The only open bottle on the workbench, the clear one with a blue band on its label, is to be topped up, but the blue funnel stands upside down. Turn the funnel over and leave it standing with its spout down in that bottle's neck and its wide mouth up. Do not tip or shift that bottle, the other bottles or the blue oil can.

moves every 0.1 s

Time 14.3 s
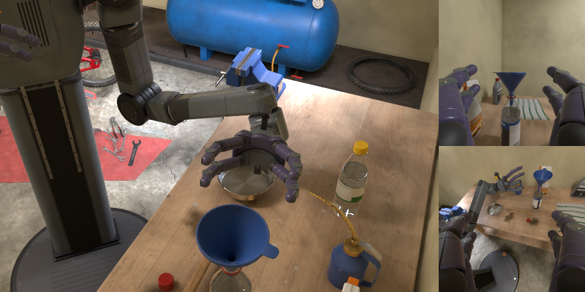C540 R406613426581558499489513401151t522413676i522587676m478587676r478413676e289659423 L510650404477469408403500524135t522577676i522423676m478423676r478577676e441697528

hold
hold
hold
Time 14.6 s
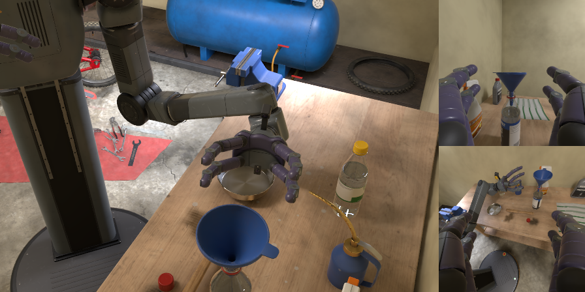C540 R406613426581558499489513401151t522413676i522587676m478587676r478413676e289659423 L510650404477469408403500524135t522577676i522423676m478423676r478577676e441697528

done
